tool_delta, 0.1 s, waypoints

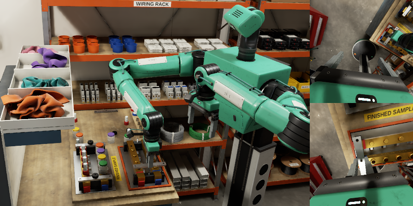R 31 914 1310, 0 100 -1, -24 1 97, 21. L 209 644 1170, 0 100 0, -56 0 83, 110. Base. Camera 1039, 3 43 90, 100 -6 0

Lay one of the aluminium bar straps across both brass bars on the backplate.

R499499504500500501479 L500501500500500500500 B500500500
